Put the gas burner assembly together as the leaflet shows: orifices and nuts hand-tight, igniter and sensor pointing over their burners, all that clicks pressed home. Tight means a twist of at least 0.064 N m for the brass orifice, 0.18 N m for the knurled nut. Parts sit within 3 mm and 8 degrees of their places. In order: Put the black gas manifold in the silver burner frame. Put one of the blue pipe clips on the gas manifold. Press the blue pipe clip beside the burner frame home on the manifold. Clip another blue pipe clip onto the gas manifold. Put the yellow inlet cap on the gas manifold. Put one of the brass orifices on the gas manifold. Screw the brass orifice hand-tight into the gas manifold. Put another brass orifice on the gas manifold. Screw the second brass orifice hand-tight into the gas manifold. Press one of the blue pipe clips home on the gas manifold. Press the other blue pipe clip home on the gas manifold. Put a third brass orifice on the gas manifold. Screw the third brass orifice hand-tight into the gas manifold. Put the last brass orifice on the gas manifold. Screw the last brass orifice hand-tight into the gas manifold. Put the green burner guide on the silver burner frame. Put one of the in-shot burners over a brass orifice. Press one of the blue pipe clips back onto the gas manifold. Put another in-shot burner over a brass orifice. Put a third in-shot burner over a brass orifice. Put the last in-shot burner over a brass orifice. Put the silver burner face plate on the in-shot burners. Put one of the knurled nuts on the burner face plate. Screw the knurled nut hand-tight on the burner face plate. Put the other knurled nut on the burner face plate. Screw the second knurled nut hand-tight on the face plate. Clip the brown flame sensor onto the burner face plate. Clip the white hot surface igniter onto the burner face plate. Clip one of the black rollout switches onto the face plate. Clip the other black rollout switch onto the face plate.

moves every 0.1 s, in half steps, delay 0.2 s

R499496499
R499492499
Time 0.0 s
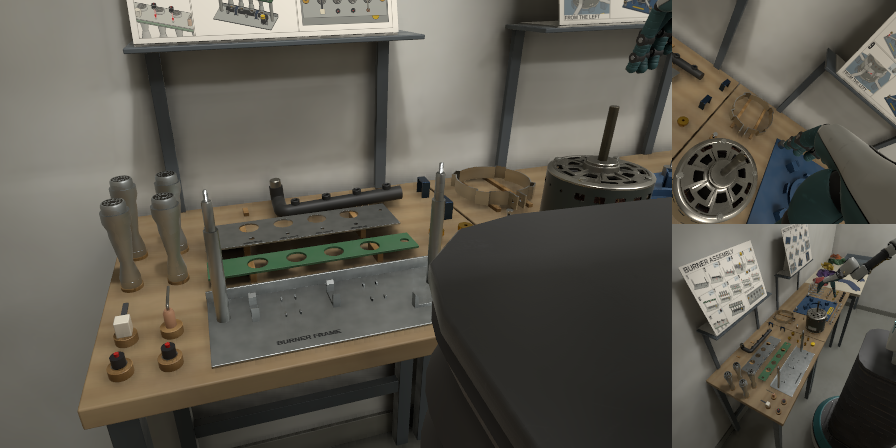C526 R609524411500600500480500598096t515488623i521606624m504606625r487607622l472604602e659436332

R497478497e503484497
R497460497e501464499
R496442499e500446497
R497440497e498448496
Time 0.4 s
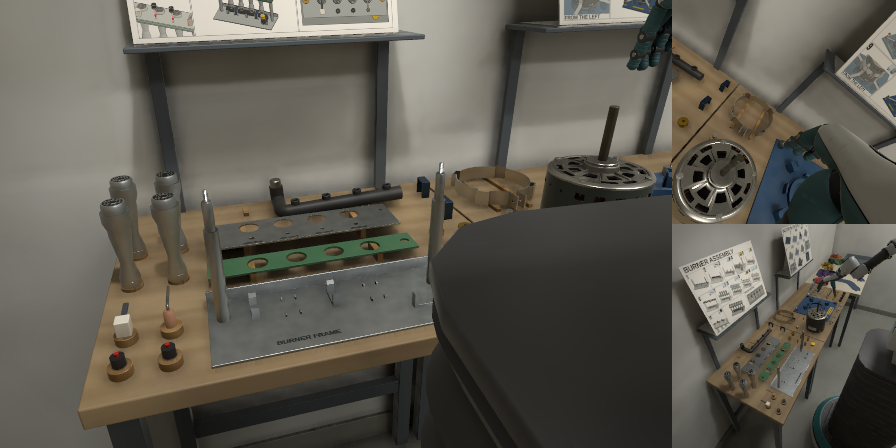C526 R609522411500600500480500598096t515488623i521606624m504606625r487607622l472604602e659436331

R499450499e500456497
R499456499e503460500
R497456500e501458501
R497456500e503458500
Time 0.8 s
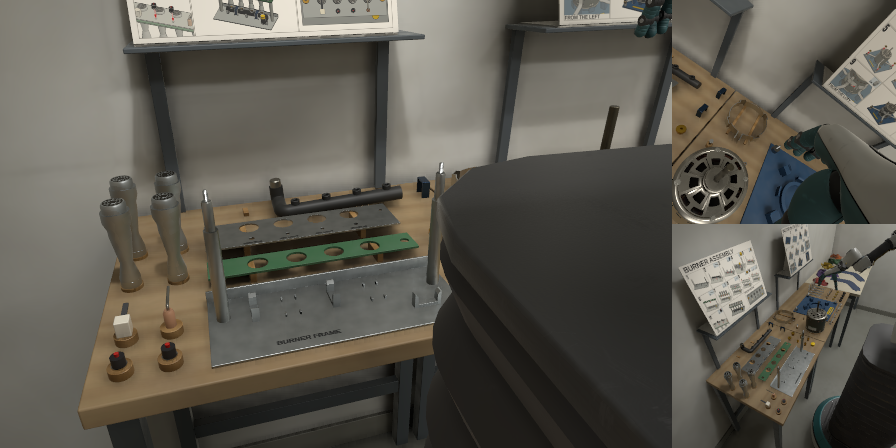C526 R609511411500600500480500598096t515488623i521606624m504606625r487607622l472604602e658425331

R497462500e503464503
Re504478504
hold
hold
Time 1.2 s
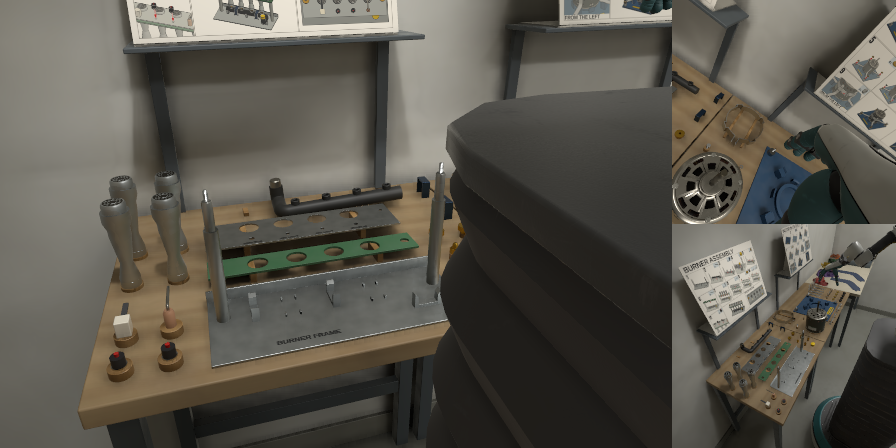C526 R609504411500600500480500598096t515488623i521606624m504606625r487607622l472604602e657416331

R499498499
hold
hold
hold
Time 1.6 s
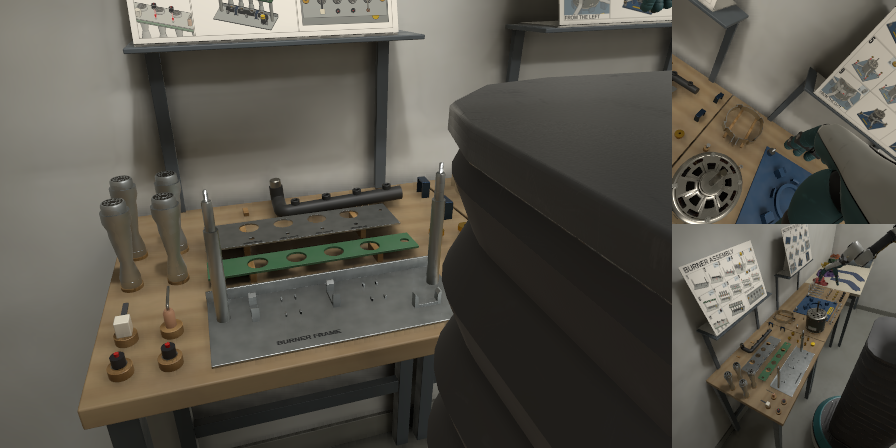C526 R609504411500600500480500598096t515488623i521606624m504606625r487607622l472604602e657415332

R500494500501502499500
R511492503501504499500
R524492507504508498500
R540490510506512497500
R550490512506516497500
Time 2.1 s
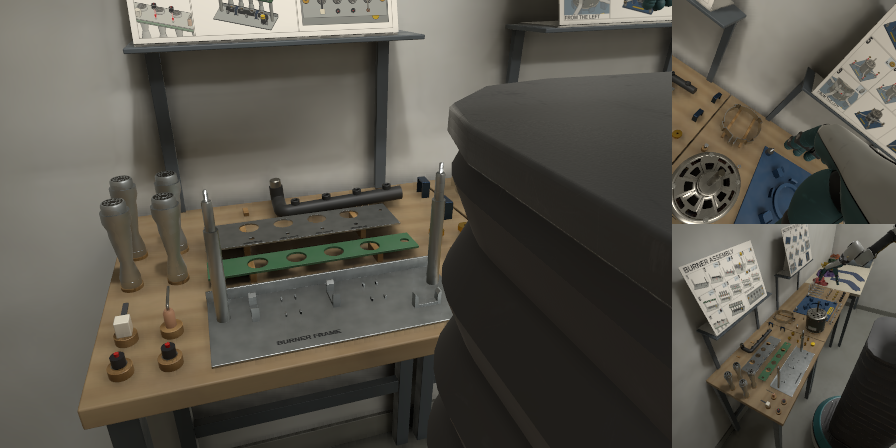C526 R610504412500600500481500598096t515488623i521606624m504606625r487607622l472604602e658415331

R561490511506518497500
R568494510504520496500
R575498505504524496500
R578504500501526496500
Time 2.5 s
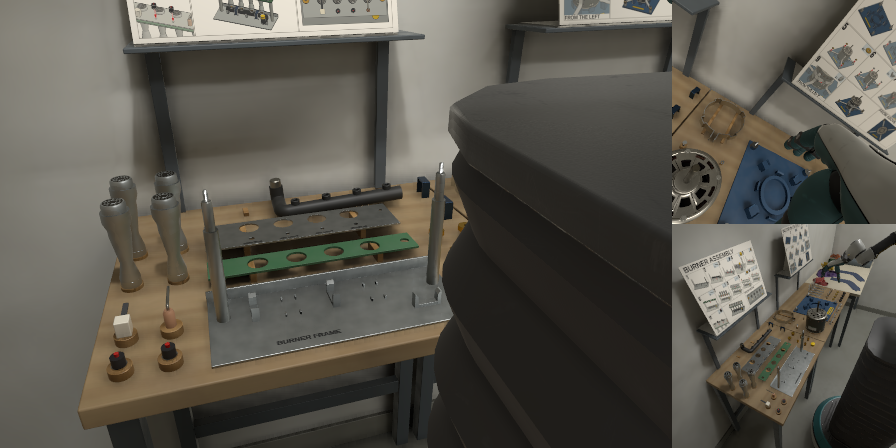C526 R620502414502600504490496599096t515488623i521606624m504606625r487607622l472604602e664422327

R579512493497528497500
R576520487494526497500
R569530480490526499500
R560538475487524502500
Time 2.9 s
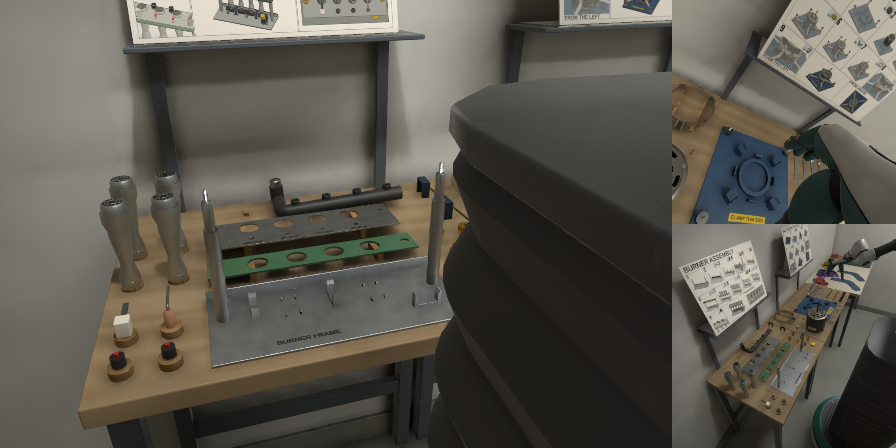C526 R635504414505600504507495600096t515488623i521606624m504606625r487607622l472604602e672435320

R549546469483522503500
R535552467480518506500
R522552466480514506500e494596486
R509552464479512508500e487596493
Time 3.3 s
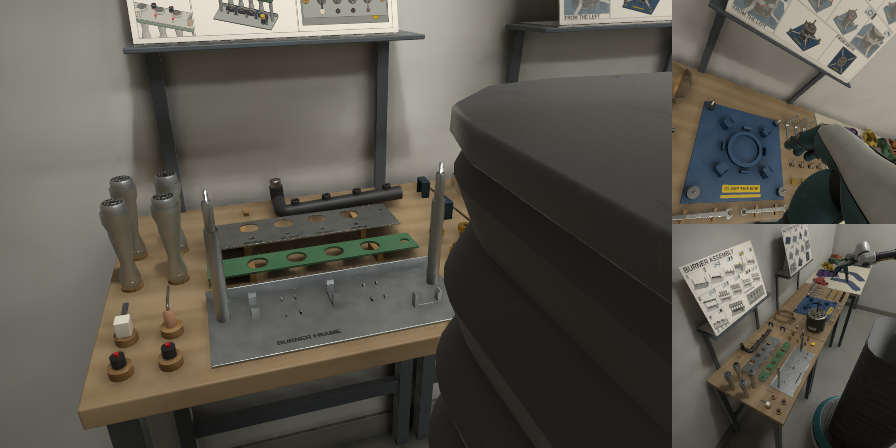C526 R648511410503600496523504597096t515488623i521606624m504606625r487607622l472604602e676456314

R499550466479508508500
R491550469479506508500
R484540473480502509500
R481534476483502509500
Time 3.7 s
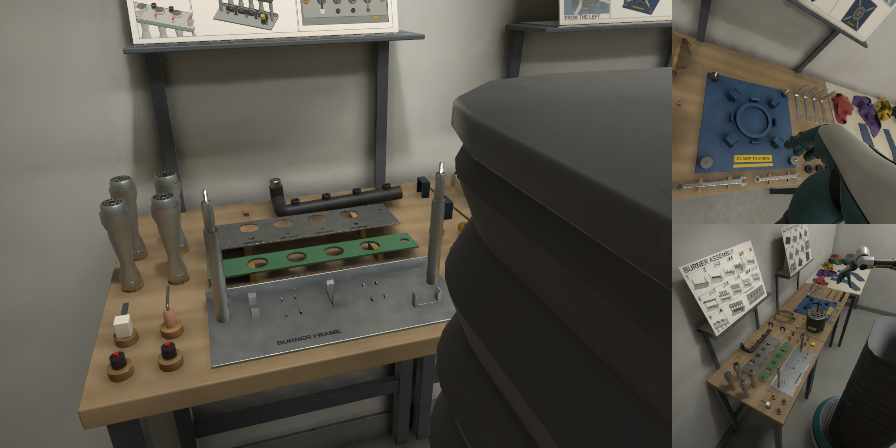C526 R651522402497598482531519593096t515488623i521606624m504606625r487607622l472604602e674473312

R483526481486500506500
R484518485490500504500
R488510492493498504500
R493504496
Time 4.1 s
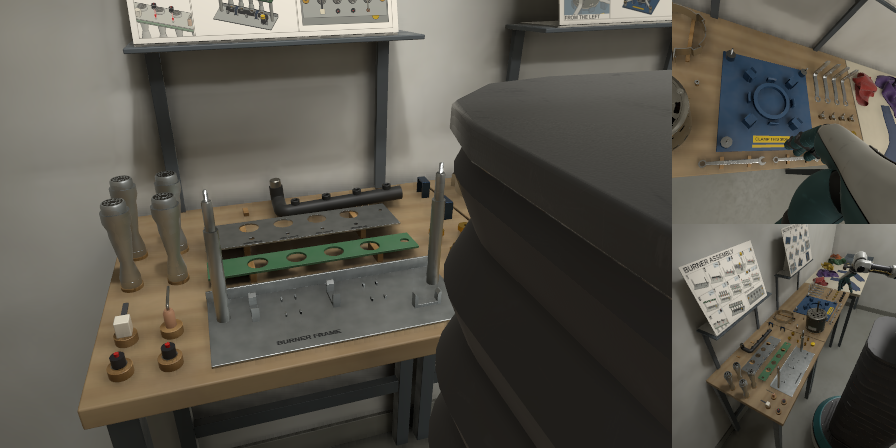C526 R648529397491595471531531590096t515488623i521606624m504606625r487607622l472604602e670485312

hold
hold
hold
hold
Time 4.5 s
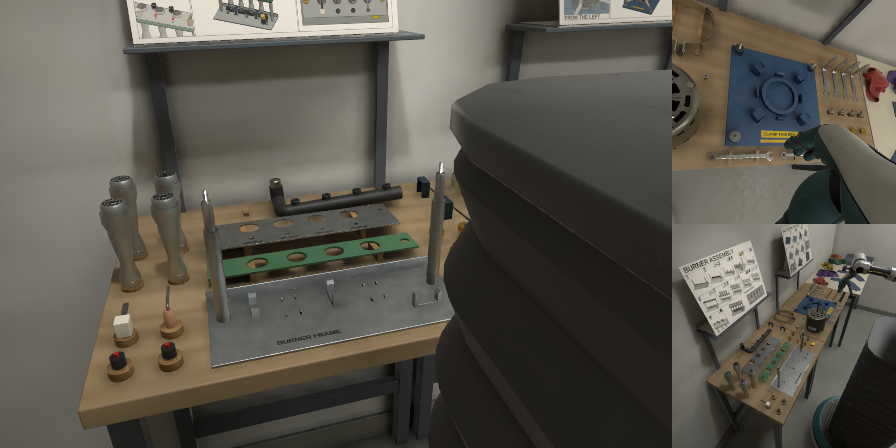C526 R646531396489594467529534589096t515488623i521606624m504606625r487607622l472604602e668488312

hold
R497494500
hold
R496494499
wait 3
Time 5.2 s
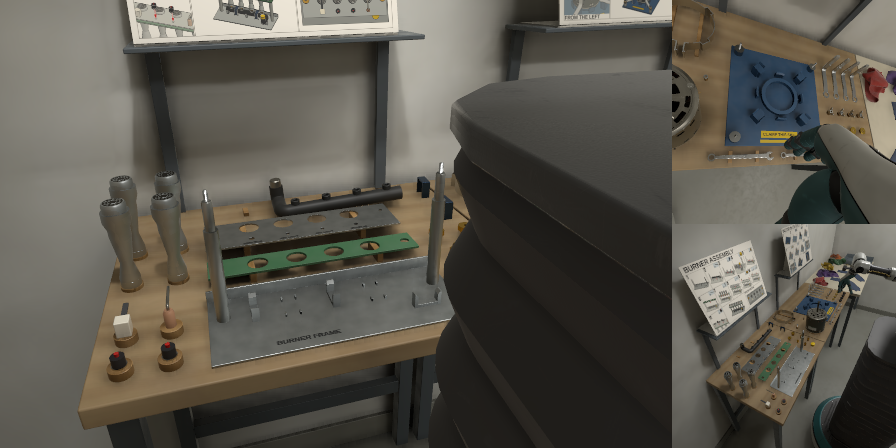C526 R646531396489594468529534589096t515488623i521606624m504606625r487607622l472604602e668488312

R506506506500498500500t500504501i500495501m500495500r500495500l500497502
R513516510500496500500t500510501i500490501m500489500r500489500l500492504
R509514508t500511501i500486501m500488500r500488500l500491504
R499506501500500500500t500513500i500488500m500488500r500488500l501492504
Rt500512500i500489500m500488500r500488500l501492503
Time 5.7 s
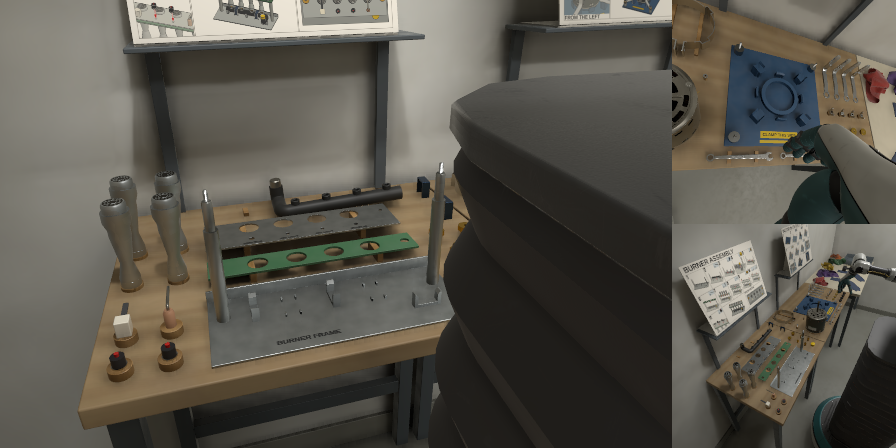C526 R647532397489594467528534590092t515493624i521599625m504601625r488601622l472601604e667490313

Rt500512500i500489500m500488500r500488500l500482502
Rt500512500i500489500m500488500r500488500
Rt500511500i500488500m500488500r500488500l500489500
Rt500509500i500495500m500495500r500495500l500496500
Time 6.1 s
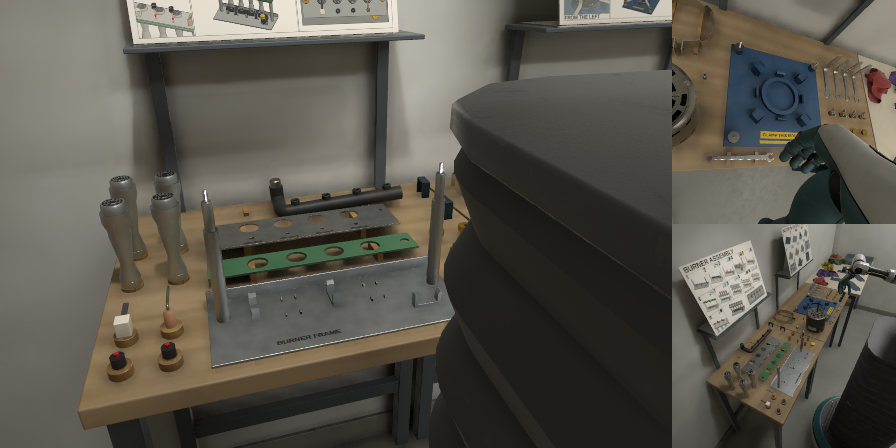C526 R648533397489594467528534590060t515509624i521584626m504585625r488585622l473586609e667491313

Rt500502500i500496500m500495500r500496500
Rt500503500r500498500 B500500503
Rt500504499i500495499 B500500510
Rt500502500i500499500 B500500519
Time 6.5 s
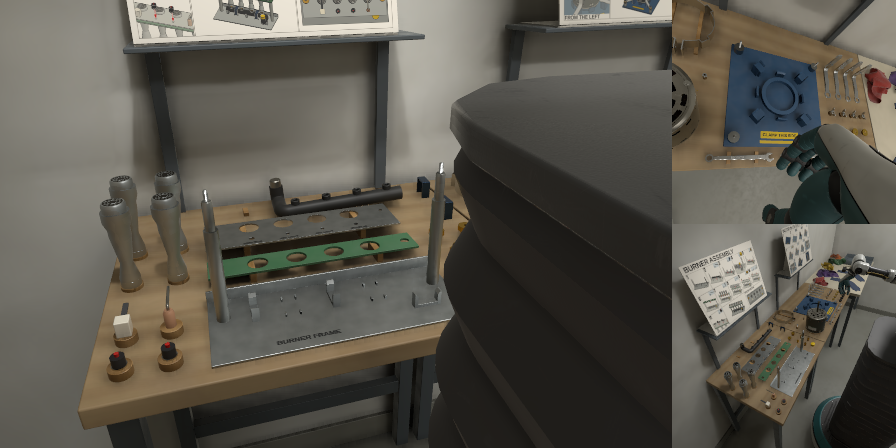C526 R648533397489594467528534590039t515520625i521574626m504574625r488575622l472575609e667491313

B500500528
B500500536
B500500544
B500500551
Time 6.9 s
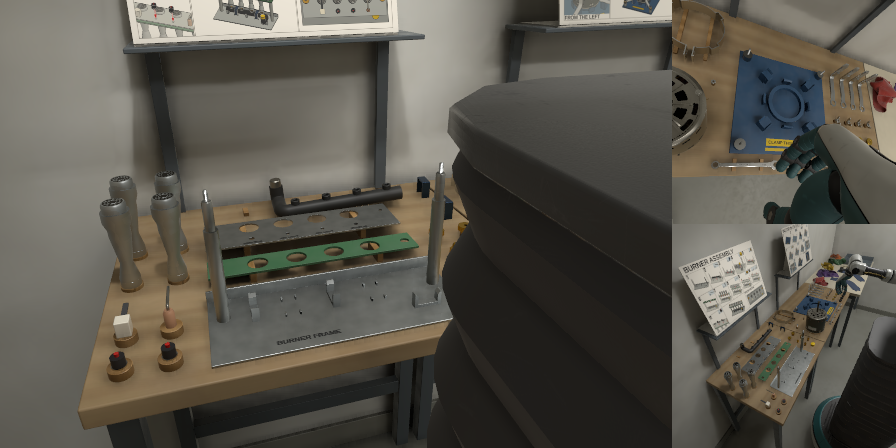C526 R642533401491594467523534591035t515522624i521571626m504572625r488573622l472575609e665491318

B500500558
B500500565
B500500571
B500500575
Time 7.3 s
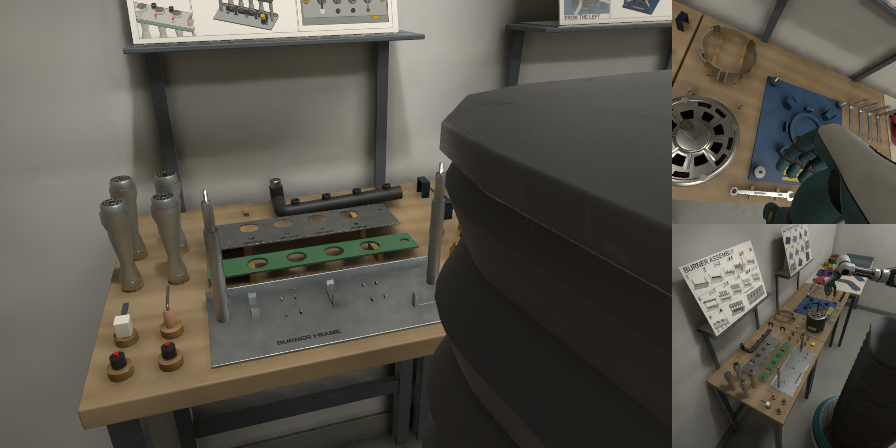C526 R626533411495594466512534593035t515521624i521572626m504572625r488573622l472575609e658491334

B500500579
B500500582
B500500584
B500500586
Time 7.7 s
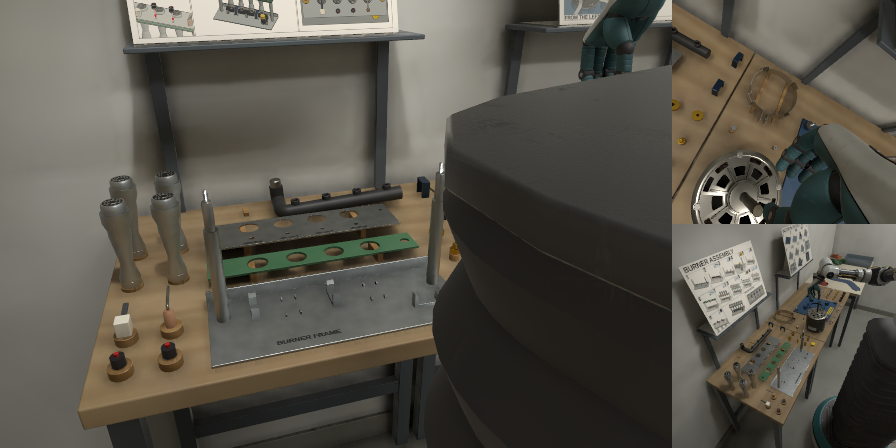C526 R597533424502594466493534594035t515521624i521572626m504572625r488573622l472575609e644491355

B500500585
B500500585
B500500583
B500500582
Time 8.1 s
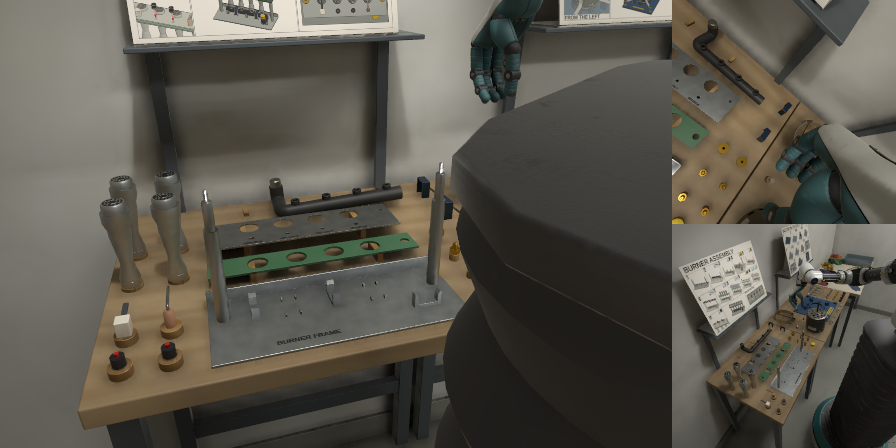C526 R560533430511594467470534589035t515521624i521572626m504572625r488573622l472575609e622491375

B500500578
B500500574
B500500569
B500500563
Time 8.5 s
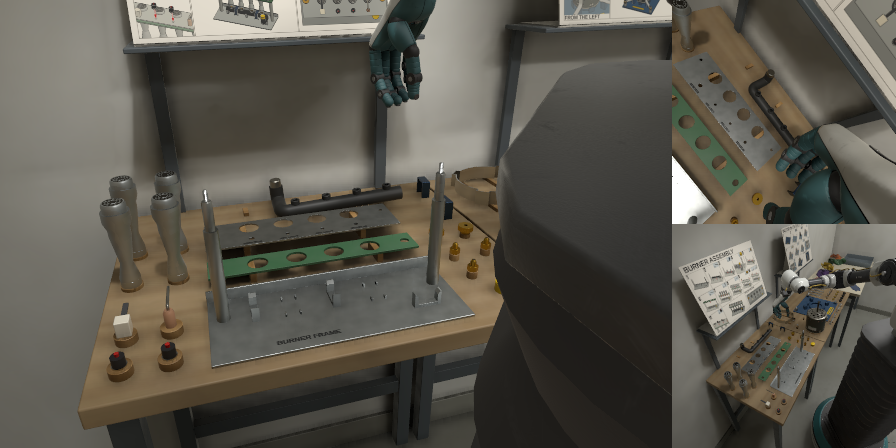C526 R523533427518594471450534579035t515521624i521572626m504572625r488573622l472575609e597491389

B500500557
B500500550
B500500543
B500500534
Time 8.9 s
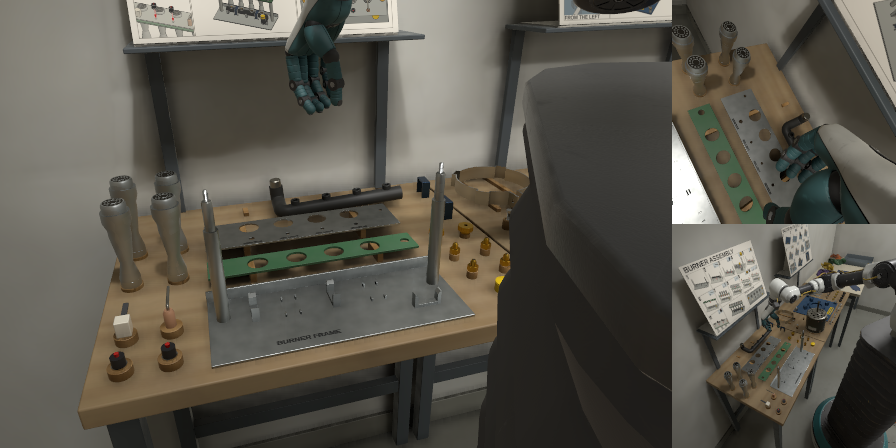C526 R492533418524594475434534567035t515521624i521572626m504572625r488573622l472575609e576491395

B500500525
B500500516
B500500508
hold
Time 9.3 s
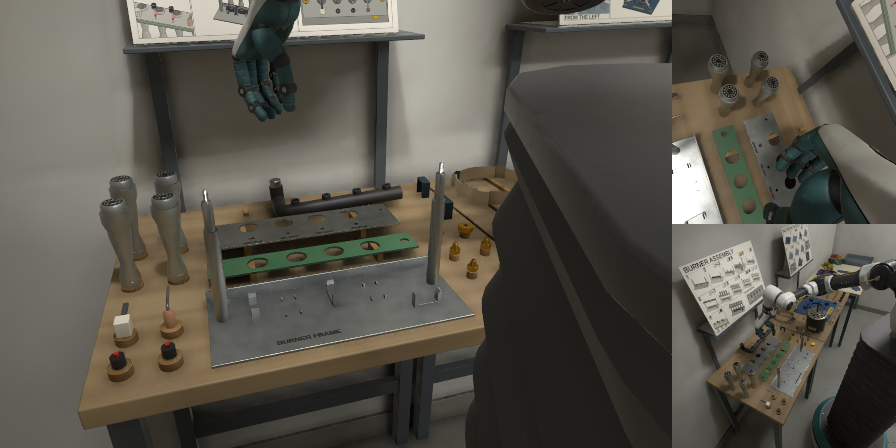C526 R478533411526594478427534559035t515521624i521572626m504572625r488573622l472575609e563491397

hold
R502518518504504504500
R504540540507510507500
R513564562510516513500
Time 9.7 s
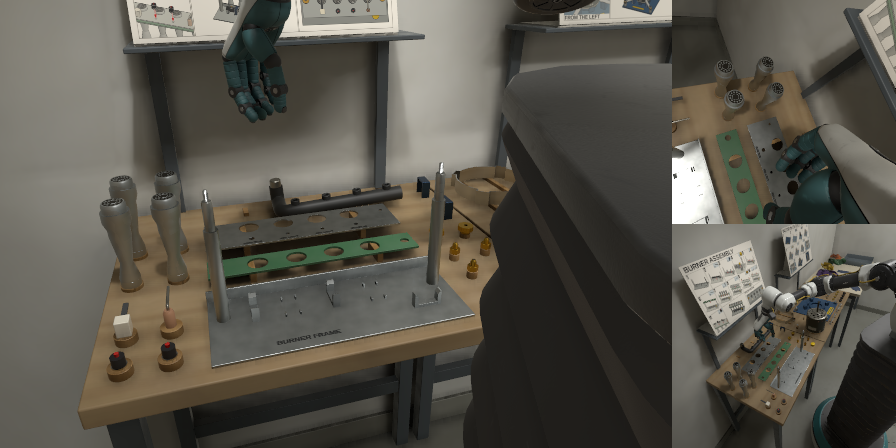C526 R476533410527594478426534558035t515521624i521572626m504572625r488573622l472575609e562491397

R521574570512522514500
R534578577514526514500
R543578577517532514500
R547576578517536514500
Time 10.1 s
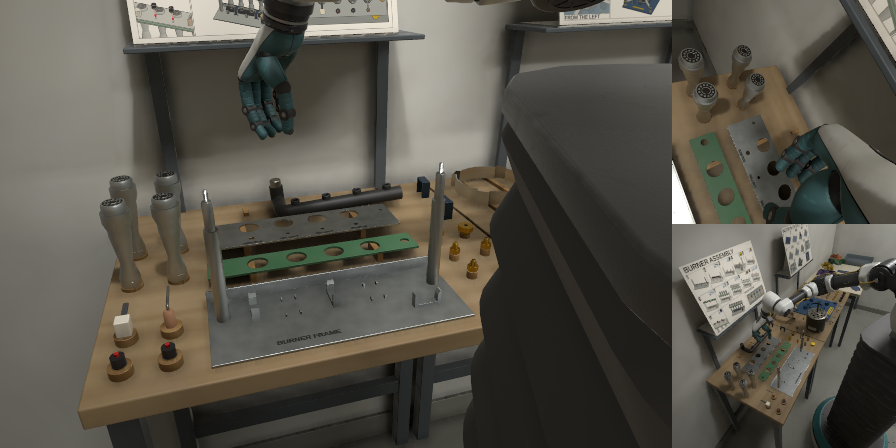C526 R477543418520596481429528565035t515521624i521572626m504572625r488573622l472575609e567490397

R544574578516538512500
R537574583516538510500
R532576586514538508500
R523576583514538505500
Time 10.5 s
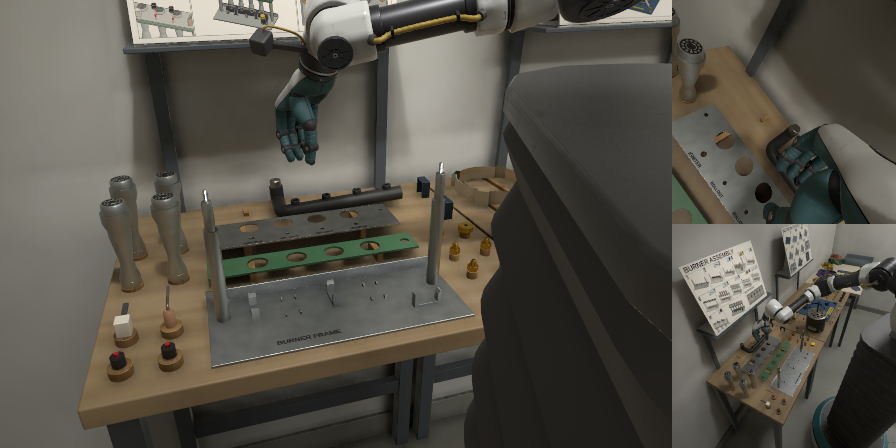C526 R485558434508599488443515581035t515521624i521572626m504572625r488573622l472575609e572494394

R519574579513536504500
R511566563511530503500
R508552546509522503500
R503530523507512501500
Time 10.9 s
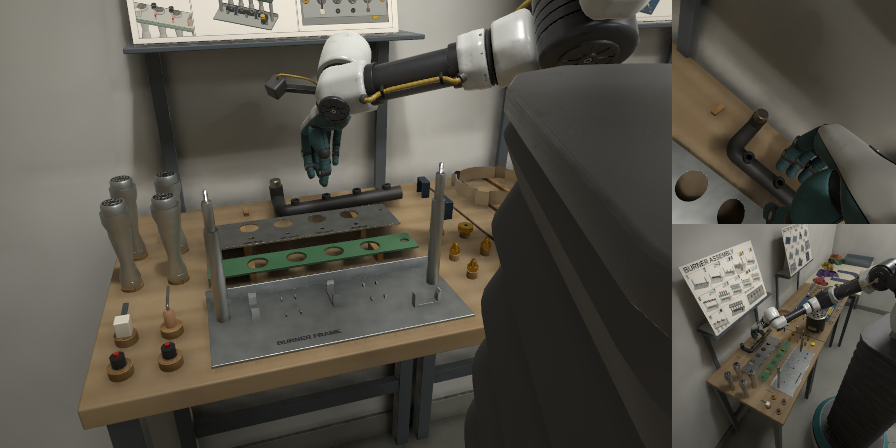C526 R491575453501600496467504594035t515521624i521572626m504572625r488573622l472575609e564508385

R502510507
hold
hold
hold
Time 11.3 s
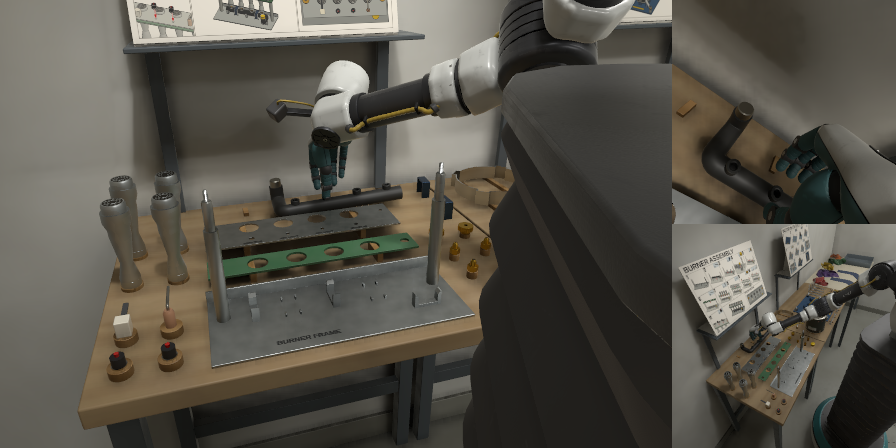C526 R492583460500600500477500597035t515521624i521572626m504572625r488573622l472575609e555512381

Rt500499500i500502500
Rt500492501i499510501m500491494r500494498l500499500
Rt500480501i497522501m501475477r501481486l503485496
Rt500472499i495527499m502475462r502470467l507467480
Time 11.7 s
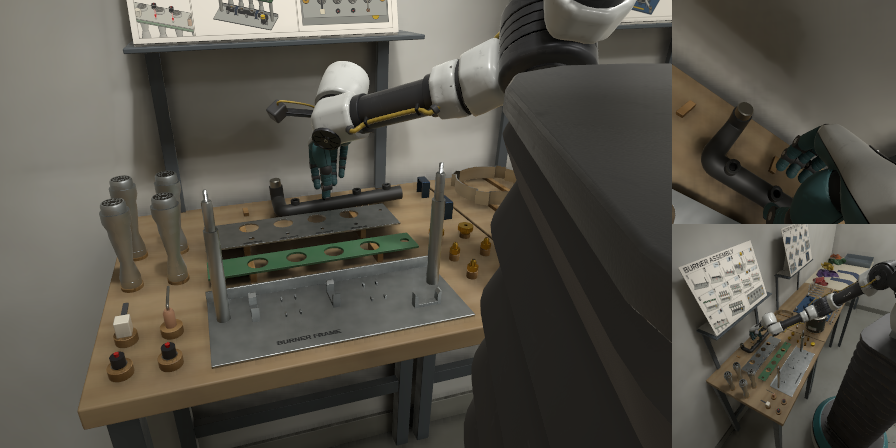C526 R492582460500600500477500597036t515521625i521573626m504571625r488573622l472575609e555513381

Rt500475498i495522497m502485463r502475454l506468462
Rm501495478r502489463l504484461
Rm500498491r501499480
Rm500499494l500500491
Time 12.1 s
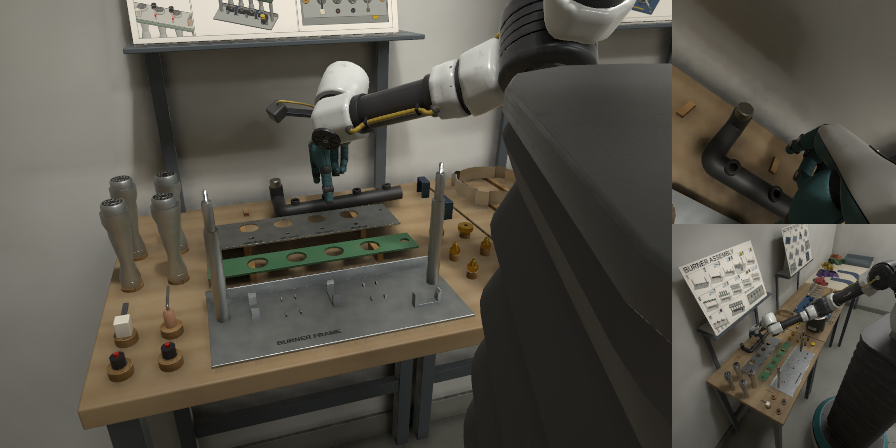C526 R492582460500600500477500597064t515494624i516601625m506545587r489541587l479542587e555513381

Rt500499500m500500495r500500498l500500498
Rm500501497r500500499l500500498
hold
Rl500500498
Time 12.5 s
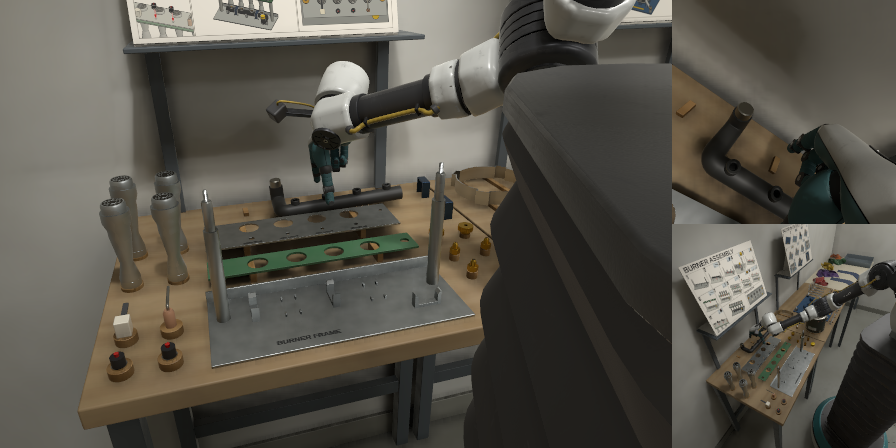C526 R492582460500600500477500597071t515488623i515604624m506543575r490540567l479539563e555513381

Rl500500498
R500498497t500509501i500496501l500500498
R500502497t500517501i500488501
R500508494t500516501i500488501
R501516496t500513500i500492499
R501520496t500514500i500491499
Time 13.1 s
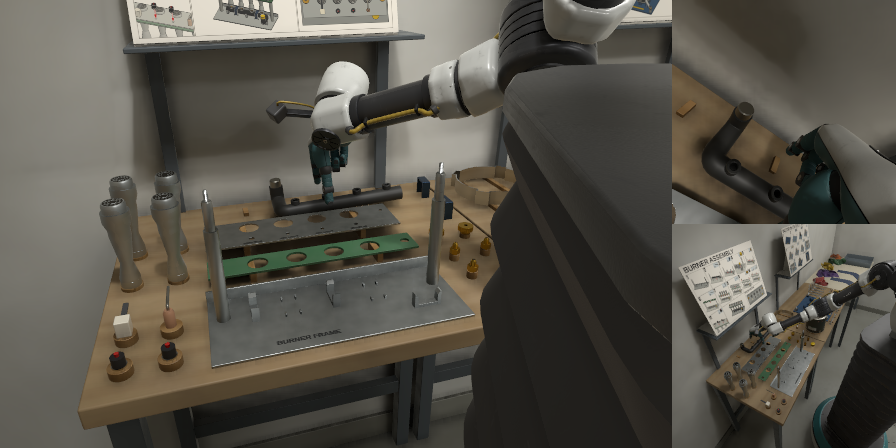C526 R492583460500600500477500597059t515497624i515598626m506544574r490540566l478539560e555513381

R500522497t500514500i500490500
R500522497t500512500i500488500
R500518497t500502500i500488500
R500510497t500501500i500495500
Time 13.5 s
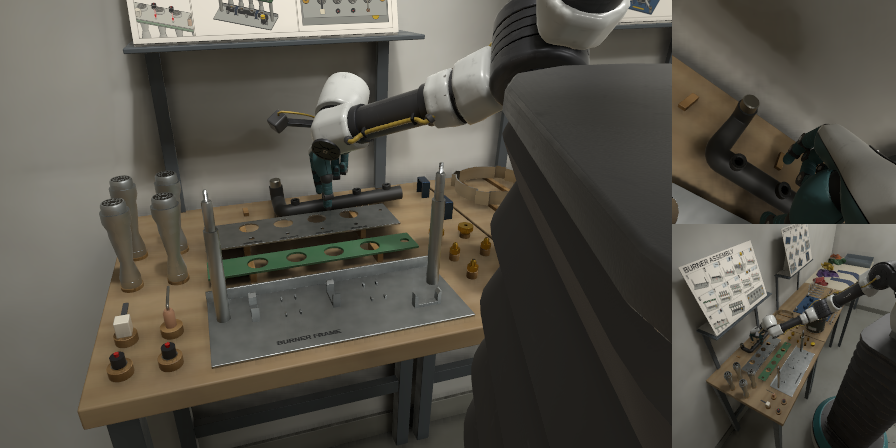C526 R492586459500600500477500597037t515513624i515586625m506544574r490540566l478539560e552514379

R501504496t500501500i500496500
Rt500503500
Rt501506499i501491499m500500499r500500499l500500499
Rt500501500i500499500m501500500
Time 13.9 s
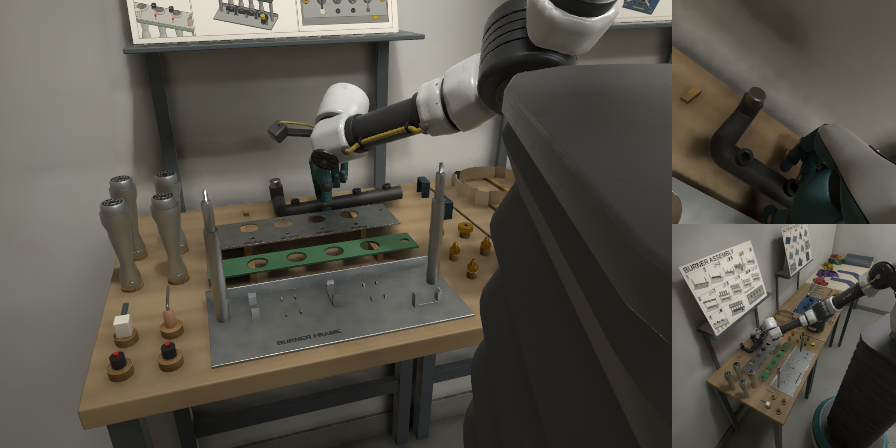C526 R492590459500600500477500597024t515519624i515574626m506544574r490540566l478539560e549515378

R500496497m500500501
Rt499503500i499496500m500500501
Rt500504500i500495500
Rt500504500i500495500r500500501
